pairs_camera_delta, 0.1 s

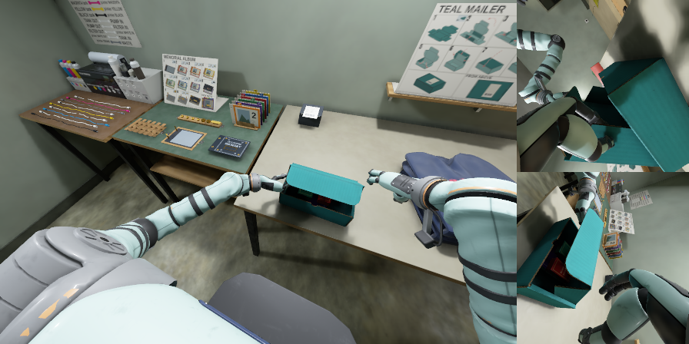R 332 47 454, 39 28 88, -60 -65 47, 55, tips 12 5 104, 18 73 105, 3 73 105. L 108 16 621, 69 -44 58, -73 -43 53, 0, tips 12 -33 102, 18 -42 105, 3 -45 103. Base. Head 25 45. Camera 1400, -4 -65 -76

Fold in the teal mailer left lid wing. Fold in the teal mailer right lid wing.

R: position x=-13 y=-7 z=+2 rotation rx=-1.5 ry=+0.4 rz=+3.7 thumb thumb_x=+0 thumb_y=+0 thumb_z=+0 index index_x=+0 index_y=+0 index_z=+0 | L: position x=+0 y=+1 z=+2 rotation rx=-0.1 ry=-0.1 rz=+0.3 thumb thumb_x=+4 thumb_y=-22 thumb_z=-11 index index_x=-2 index_y=+22 index_z=-13 middle middle_x=+1 middle_y=+3 middle_z=-1
